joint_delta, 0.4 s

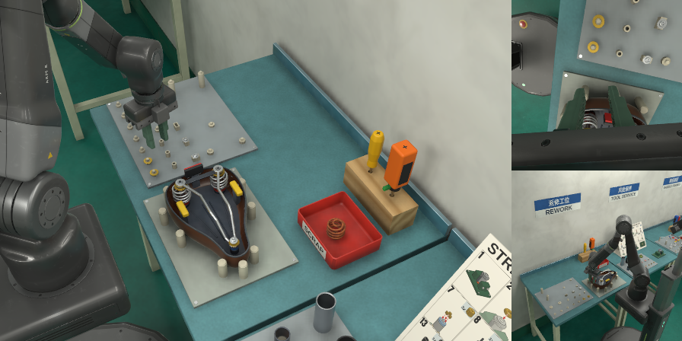R joints -46 32 112 0 36 -62, 358 210 147, 0 0 -100, 95 31 0, 28. Torso joints 528. Base. Camera 145 -737 1002, 31 63 -72, 89 -45 -1

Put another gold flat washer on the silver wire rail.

R410601447501450544500 B500500500
